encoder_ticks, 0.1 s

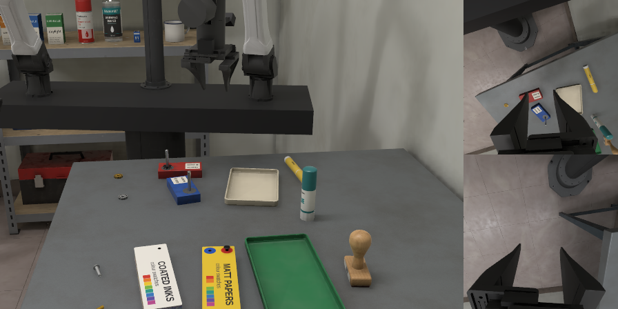R joints -1 28 92 61 89 3, 399 -304 879, -1 1 -100, 7 100 1, 75. L joints 17 16 87 76 89 8, 349 205 968, 0 -1 -100, 15 99 -1, 47. Camera 1525 306 1282, -93 -5 -37, -6 100 0
2033,2364,3098,2736,3065,2080,75,2237,2235,3043,2914,3063,2137,47

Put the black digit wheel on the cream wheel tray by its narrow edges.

2033,2364,3098,2736,3065,2080,75,2271,2331,2952,2909,3066,2142,41
